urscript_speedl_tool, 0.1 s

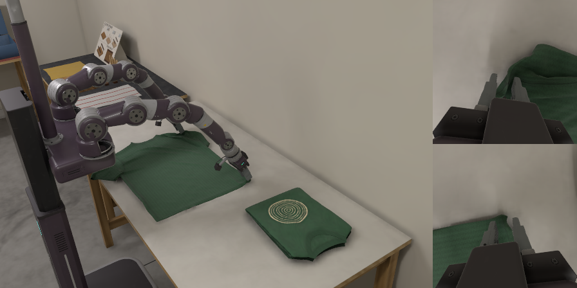R 67 1093 1602, 37 91 17, 52 -5 -85, 30. L -268 1099 2089, 31 92 26, 54 5 -84, 30. Base. Camera 1137, -3 50 87, 100 6 0

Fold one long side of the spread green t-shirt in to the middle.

speedl(in_tool([0.004, 0.019, -0.168, 0.03, -0.08, -0.04]), a=5) # right
rq_move(174) # right
speedl(in_tool([0.005, -0.017, -0.163, -0.03, -0.07, 0.04]), a=5) # left
rq_move(173) # left
set_base([0.000, 0.000, 0.00])
